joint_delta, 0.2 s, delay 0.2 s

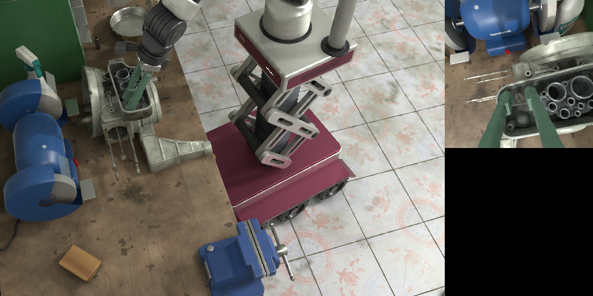R joints -32 27 -21 105 -6 26 33, 620 111 212, 41 -10 -91, -23 -97 1, 21. Torso joints 271. Camera 866 943 1244, -31 -47 -83, -86 51 3

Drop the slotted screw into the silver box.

R470427487476473599514532
